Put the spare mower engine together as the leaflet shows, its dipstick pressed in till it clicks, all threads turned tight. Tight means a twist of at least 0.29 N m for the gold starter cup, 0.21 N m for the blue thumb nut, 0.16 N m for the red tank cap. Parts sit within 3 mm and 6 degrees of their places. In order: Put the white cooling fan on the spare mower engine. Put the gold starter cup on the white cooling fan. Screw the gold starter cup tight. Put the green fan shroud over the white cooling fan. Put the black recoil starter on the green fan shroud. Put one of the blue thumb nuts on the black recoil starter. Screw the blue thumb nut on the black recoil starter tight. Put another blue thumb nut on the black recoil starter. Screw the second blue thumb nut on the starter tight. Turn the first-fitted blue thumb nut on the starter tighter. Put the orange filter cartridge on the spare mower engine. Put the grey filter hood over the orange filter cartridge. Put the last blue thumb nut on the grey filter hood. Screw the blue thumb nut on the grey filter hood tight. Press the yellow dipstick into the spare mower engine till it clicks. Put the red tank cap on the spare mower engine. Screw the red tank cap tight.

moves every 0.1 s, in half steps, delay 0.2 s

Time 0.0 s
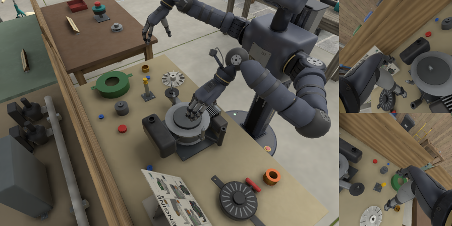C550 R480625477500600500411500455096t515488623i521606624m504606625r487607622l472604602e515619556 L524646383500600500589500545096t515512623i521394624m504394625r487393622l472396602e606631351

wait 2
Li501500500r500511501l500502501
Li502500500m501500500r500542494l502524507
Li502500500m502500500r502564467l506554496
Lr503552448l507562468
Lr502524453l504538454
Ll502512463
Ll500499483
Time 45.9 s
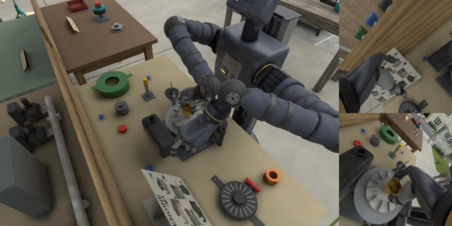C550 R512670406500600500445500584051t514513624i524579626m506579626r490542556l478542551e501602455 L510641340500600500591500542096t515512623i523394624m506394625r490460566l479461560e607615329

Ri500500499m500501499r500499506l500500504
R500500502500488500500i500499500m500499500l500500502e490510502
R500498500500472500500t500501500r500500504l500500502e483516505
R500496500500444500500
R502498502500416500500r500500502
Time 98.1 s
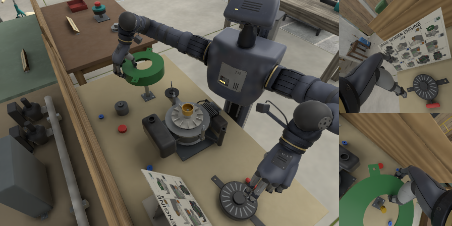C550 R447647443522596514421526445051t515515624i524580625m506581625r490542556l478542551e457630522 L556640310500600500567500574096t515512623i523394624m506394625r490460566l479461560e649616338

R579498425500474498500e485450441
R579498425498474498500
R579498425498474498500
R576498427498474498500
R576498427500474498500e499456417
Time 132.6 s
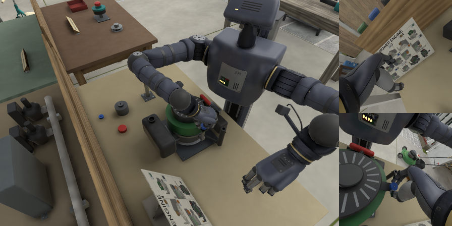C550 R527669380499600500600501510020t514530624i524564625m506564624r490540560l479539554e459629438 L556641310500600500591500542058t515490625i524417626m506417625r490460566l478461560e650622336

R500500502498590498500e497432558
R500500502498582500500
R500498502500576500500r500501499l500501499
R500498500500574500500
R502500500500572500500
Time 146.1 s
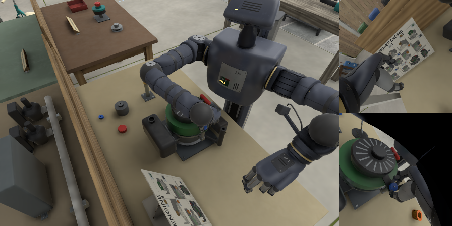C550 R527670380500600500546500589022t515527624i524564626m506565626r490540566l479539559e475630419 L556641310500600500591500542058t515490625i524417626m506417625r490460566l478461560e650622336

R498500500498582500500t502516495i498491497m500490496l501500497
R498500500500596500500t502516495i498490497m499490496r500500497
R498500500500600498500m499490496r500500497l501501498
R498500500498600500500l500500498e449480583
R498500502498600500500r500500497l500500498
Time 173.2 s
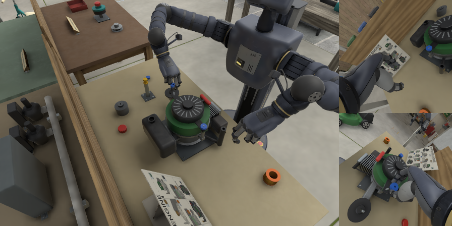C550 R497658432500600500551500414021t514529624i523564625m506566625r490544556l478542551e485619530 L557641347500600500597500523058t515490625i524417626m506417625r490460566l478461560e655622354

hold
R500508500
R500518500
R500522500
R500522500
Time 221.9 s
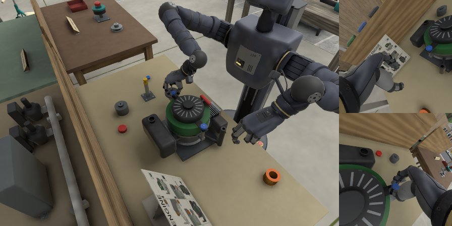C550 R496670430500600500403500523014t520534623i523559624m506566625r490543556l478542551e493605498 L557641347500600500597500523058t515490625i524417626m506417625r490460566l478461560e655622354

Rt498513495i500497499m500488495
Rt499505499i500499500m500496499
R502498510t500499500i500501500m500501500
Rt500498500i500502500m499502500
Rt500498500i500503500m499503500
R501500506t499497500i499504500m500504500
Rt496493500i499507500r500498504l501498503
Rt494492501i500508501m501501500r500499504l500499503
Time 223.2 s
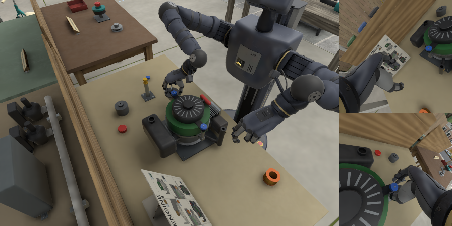C550 R497670431500600500403500524035t515521624i523572625m507571626r490541562l478541555e493605499 L557641347500600500597500523058t515490625i524417626m506417625r490460566l478461560e655622354

Rr500500502
Rr500499501
Rr500499501l500501501
R500498500
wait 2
R502498502500484500500
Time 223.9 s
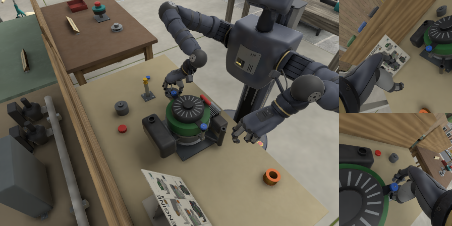C550 R497670431500600500403500523033t515523624i524571625m507571626r490540566l479539559e493605498 L557641347500600500597500523058t515490625i524417626m506417625r490460566l478461560e655622354

R501496504500466500500
R499498504500450500500
R499500504500436500500
R500500502500432500500e484512566
R500500500500434500500t500504500i500496500m500495499
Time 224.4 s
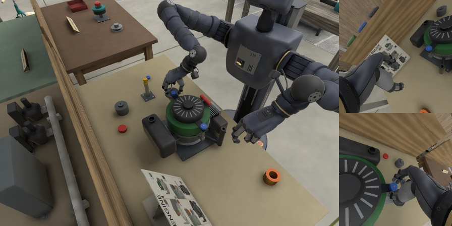C550 R497670432500600500400500494033t515523624i524571625m507571626r490540566l479539559e491605504 L557641347500600500597500523058t515490625i524417626m506417625r490460566l478461560e655622354

R500502500500444500500t500510500i500489500m500494499
R500504502498460500500i500495500m500494500
R500502500498478500500t500504500i500494500m500495500
R500502500t500499499i500500499m500495500
Rt500508498i499493499m500497499
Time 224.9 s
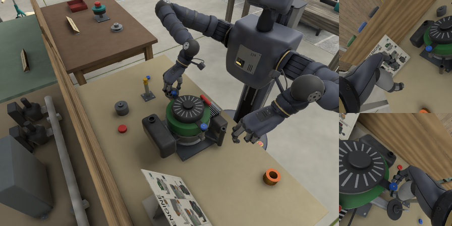C550 R497670432500600500416500446022t515529625i524566626m507565625r490540566l479539559e487610520 L557641347500600500597500523058t515490625i524417626m506417625r490460566l478461560e655622354

R502502500t501523493i498487496m499492496r500500498l500500498
Rt503535486i497481494m499486493r500500497
R502500500500502500500t504537483i497480492m499484492l501500497
Rt505537483i497478492m499483492r500500497
R500500500t505536483r500500497l501501498
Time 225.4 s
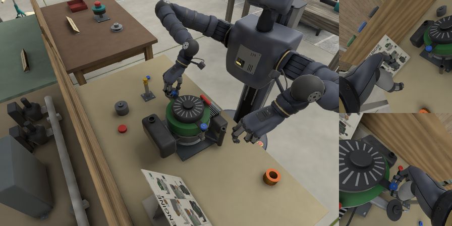C550 R497670432500600500417500445018t515531624i524564626m506563625r490540564l479539558e487611521 L557641347500600500597500523058t515490625i524417626m506417625r490460566l478461560e655622354

Rl500500498
Ri494481492r500500497l500500498
hold
R498500502500504500500t506534484r500501497l500501498e505492495
R498500502502518500500
R498500502500532500500
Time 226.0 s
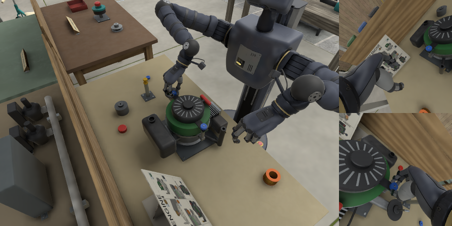C550 R497670432500600500416500445017t514531624i524563626m505563625r490540560l479540554e487611520 L557641347500600500597500523058t515490625i524417626m506417625r490460566l478461560e655622354

R498500502500538500500t508533485i497481493r499501498l500501498
R498500502500540500500
R498500502500540500500
R498500502502536500500t513532486i496484494r500502499e510486463
R498500502502524500500t515531487i495486494m500483492
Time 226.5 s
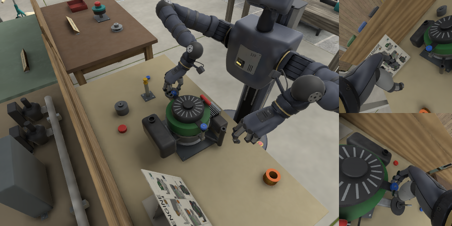C550 R497670431500600500405500469016t509532624i525561625m505564625r490541557l478541551e489608513 L557641347500600500597500523058t515490625i524417626m506417625r490460566l478461560e655622354

Rt516530488m500484493
Rt516529489i496487495
Rt517529488
R500500502500504500500t517532487i497483494m500484493
R500500500500518500500
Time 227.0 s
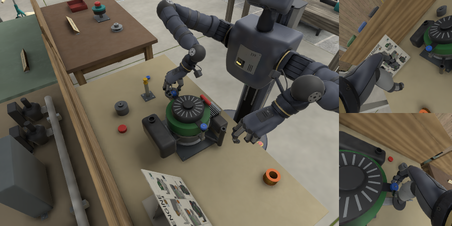C550 R497670431500600500401500485017t509531624i524562625m505564625r490543556l478541551e490606508 L557641347500600500597500523058t515490625i524417626m506417625r490460566l478461560e655622354

R498500500500530500500
R498500498500536500500t516530487
R498500498500538500500t517530488i496484494m499486494
R498500498500536500500t518529488i496485494
R498500498500534500500t519529488
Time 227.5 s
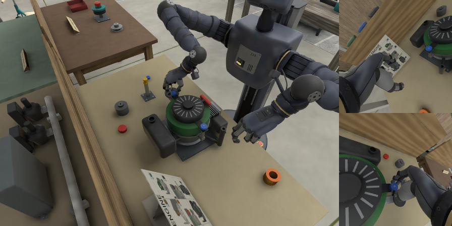C550 R497670431500600500400500503017t509531624i525562626m506564625r490543556l478541551e491606503 L557641347500600500597500523058t515490625i524417626m506417625r490460566l478461560e655622354

R498500498500522500500
hold
Rt520531487i497484494m500485494
Rt520532486m500485493
R500500498500506500500e504492499
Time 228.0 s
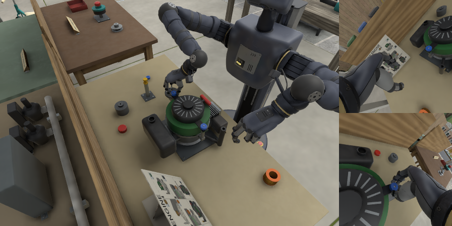C550 R497670431500600500403500524017t509531624i524562625m506564625r490543556l478541551e493606498 L557641347500600500597500523058t515490625i524417626m506417625r490460566l478461560e655622354

R498500498500518500500t520531487e514482488
R498500498500530500500t520530487e522474477
R498500498500536500500e524472473
R498500498498536500500e524476473
R498500498498524500500t519530488m498486494
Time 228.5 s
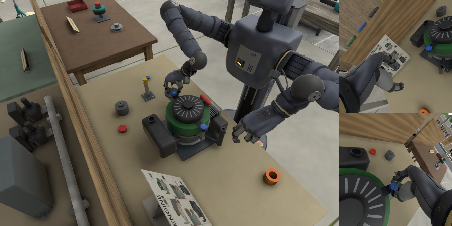C550 R497670432500600501408499538017t509531624i525562625m507564625r490543556l478541551e495602496 L557641347500600500597500523058t515490625i524417626m506417625r490460566l478461560e655622354

hold
hold
Rt516523493i497488496m500489496
Rt505508499i499496499m501497499
Rt500499500i500501500m501502500
Rt500498500i500502500m500503500
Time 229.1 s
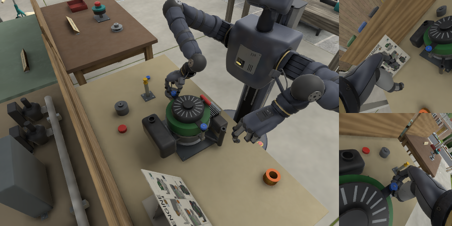C550 R497670432500600500413500550017t509531624i525562626m505563625r490543556l478541551e498599493 L557641347500600500597500523058t515490625i524417626m506417625r490460566l478461560e655622354

R499500496t501497500i500503500m500504500
Rt502496500i500504500m500504500
Rt505493500i499507500m500507500r500498504l500500503
Rt506495500m500504500r500499504l500499503
Rt505498500m500501500r500498507l501498506
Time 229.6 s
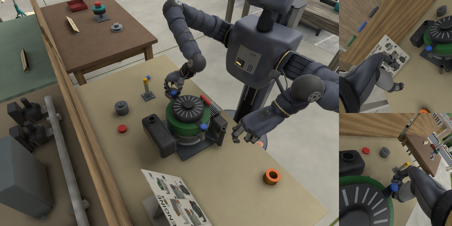C550 R496670431500600500414500551025t508526624i525565626m506568625r490543556l478541551e498600492 L557641347500600500597500523058t515490625i524417626m506417625r490460566l478461560e655622354

Rl500499504
Rr500500504l500500503
Rr500500502l500500502
Rr500500502
hold
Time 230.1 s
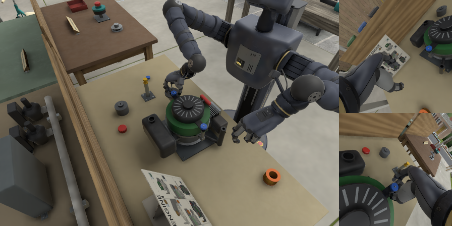C550 R496670431500600500414500551033t514522624i524571626m506571625r490541564l478540557e498600492 L557641347500600500597500523058t515490625i524417626m506417625r490460566l478461560e655622354

Rr500500502l501500501
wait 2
R502498502500484500500l500499501
R503496505500464500500r500499500
R501494504500444500500e491490543
R500496502500428500500
R500500502500422500500
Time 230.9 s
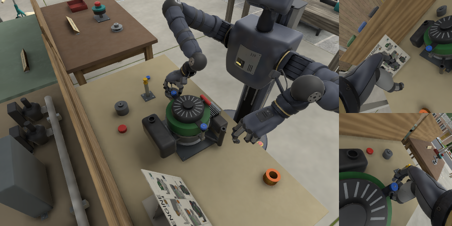C550 R497670431500600500408500539033t514522624i524571626m506571625r490541566l479539560e497599495 L557641347500600500597500523058t515490625i524417626m506417625r490460566l478461560e655622354

R500500502500420500500e478512574
R500502502500420500500
R502502502500424500500t501504500i500495500m500496500
R500502502500438500500t501511500i500494500m500490500e486524561
R500502500498456500500i500494500
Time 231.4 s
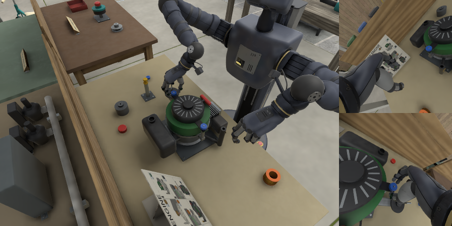C550 R497670432500600501406500466033t514522624i524571626m506571625r490540566l479539560e492601513 L557641347500600500597500523058t515490625i524417626m506417625r490460566l478461560e655622354

R500502500498478500500t500504500i500494500m500495500
R500502500t500503499i499496499m500498499
Rt501512496i499492497m500495497r500501498l500501498
Rt502522493i498489496m500491496r500500497l501500497
Rt502520493r500500497l501501497
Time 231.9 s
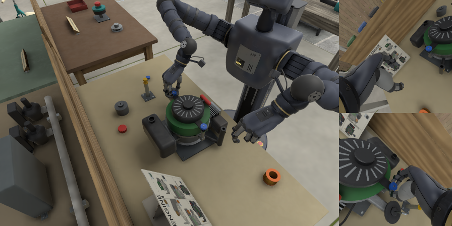C550 R497670432500600500423499436021t515528625i524565626m506564626r490540566l479539560e489605523 L557641347500600500597500523058t515490625i524417626m506417625r490460566l478461560e655622354

Rt502517495i499491498m500493498r500500497l501501497
Rt502515496i499492498r500500497
Rr500500497l500500498
Rt502517495i498490497m500492497r500500497l500500498
R502500500502502500500t502520493i498489496m500491496l500500498
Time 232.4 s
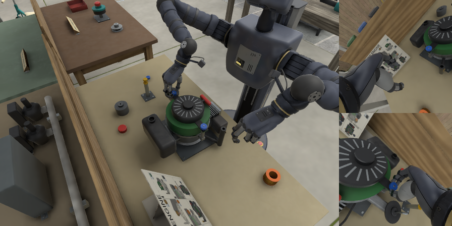C550 R497670432500600500423500436019t515530624i524565626m506563625r490540562l479540556e489606523 L557641347500600500597500523058t515490625i524417626m506417625r490460566l478461560e655622354

Rt502522492i498488496m500490495r500501497l500501498
R500500498500504500500l500501498
R502500498498516500500l500501498
R502500498500530500500r499501498
R502500498500536500500
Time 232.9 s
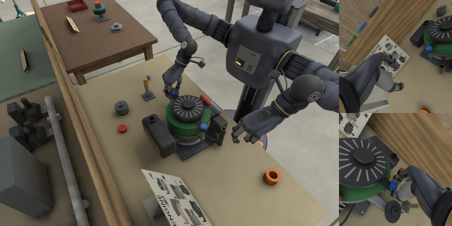C550 R497670432500600500422500438018t515530624i524564625m506563625r490541558l479541553e490605522 L557641347500600500597500523058t515490625i524417626m506417625r490460566l478461560e655622354

R500500498500538500500t506521492r500501499l500501499e510482463
R500500498500538500500
R500500498500534500500t510521493i498490497m499488495r500502499
R500500500500522500500
Rt514522493m499487495
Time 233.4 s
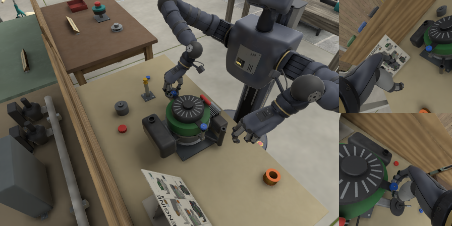C550 R497670432500600500406500466018t509531623i524563625m507565625r490542556l478542551e492601513 L557641347500600500597500523058t515490625i524417626m506417625r490460566l478461560e655622354

hold
Rt515522492
R500500500
R500500500500514498500t516523492
R500500500500526498500
R500500500502530500500
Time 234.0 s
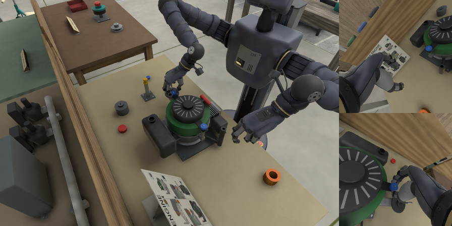C550 R497670431500600500403499475018t509530623i524562625m507565625r490543555l478542551e492601511 L557641347500600500597500523058t515490625i524417626m506417625r490460566l478461560e655622354

R500500502502528500500t506522492m498485494e513490472
R499500504500528500500
R499500506500528500500t501518493
R501500508500518500500t497514495i499495498m499484493
R503500509
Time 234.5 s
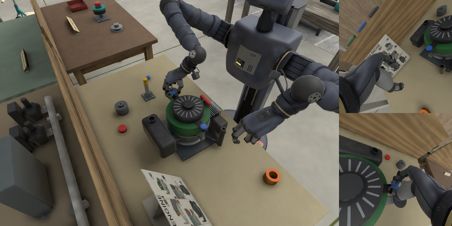C550 R497670430500600500400500499011t524536622i523559624m506565625r490543555l478542551e495599504 L557641347500600500597500523058t515490625i524417626m506417625r490460566l478461560e655622354

Rt496514495i499497499
hold
Rt496511496i499498499m500488495
Rt499504499i500499500m500496499
R502500510t501499500i500501500m500501500
Rt501498500i500502500m499502500
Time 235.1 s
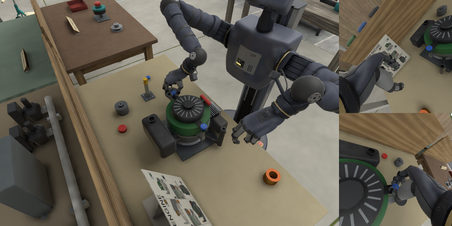C550 R497670430500600499400500506012t522535623i523559624m506566625r490543555l478542551e495599502 L557641347500600500597500523058t515490625i524417626m506417625r490460566l478461560e655622354

Rt500497500i500503500m499503500
Rt499496500i500503500m500503500
Rt495492501i500507500m500504500r500498504l500498503
Rt493491501i500508500m501501499l500499503
Rt493494501i500508501m501500500r500498507l500499504
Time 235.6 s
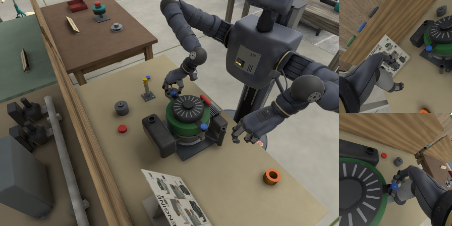C550 R497670431500600500400500507021t523531623i524564625m506570626r490543555l478542551e495599502 L557641347500600500597500523058t515490625i524417626m506417625r490460566l478461560e655622354

Ri500503501r500500504l500499502
Rr500500503l501498504
Rr500500502
Rr500500502l501499503
R500498500r500500502
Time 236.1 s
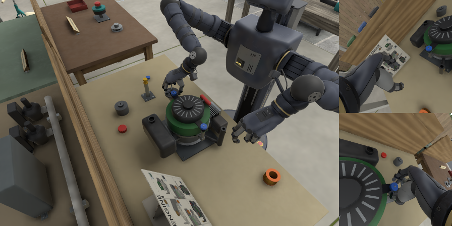C550 R497670431500600500400500507033t516523624i524571625m507571626r490541563l478539556e495599502 L557641347500600500597500523058t515490625i524417626m506417625r490460566l478461560e655622354

Rr500500502l500500502
hold
Rt499499500r500499501
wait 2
R502500502502488500500
R501498504502476500500t500504500i500495500m500495500
R499500506500472500500t500511500i500489500m500494500
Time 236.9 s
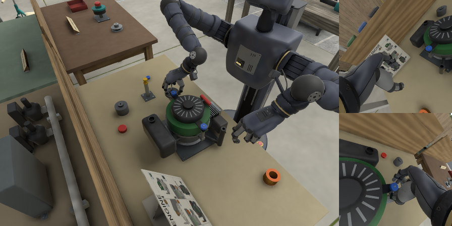C550 R497670431500600500400500507033t515523624i524571625m507571626r490540566l478539559e495599502 L557641347500600500597500523058t515490625i524417626m506417625r490460566l478461560e655622354

R499502504498474500500i500494500m500494500
R500502500500484500500t500504500i500499500m500494500
Rt500505498i499494498m500496498
Rt502519493i498486496m499490496r500500498l501501498
R500502500t503532486i497480493m499485492r500500497
